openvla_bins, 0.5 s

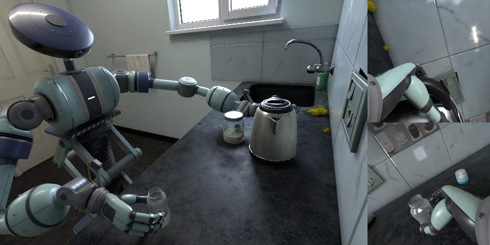R -73 233 537, 83 18 53, 46 34 -82, 46, tips 15 15 125, 21 75 126, 4 76 126, -12 73 122. L 373 -52 756, -8 12 -99, -100 -3 8, 96, tips 30 28 116, 21 -87 113, 5 -90 115, -11 -74 110. Camera 481, -11 -90 -43

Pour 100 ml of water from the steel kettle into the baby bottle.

125 127 126 128 128 128 255 128 107 127 128 151 127 128 151 128 128 153 127 132 121 138 125 129 128 254 125 127 129 128 127 132 128 123 130 127 118 131
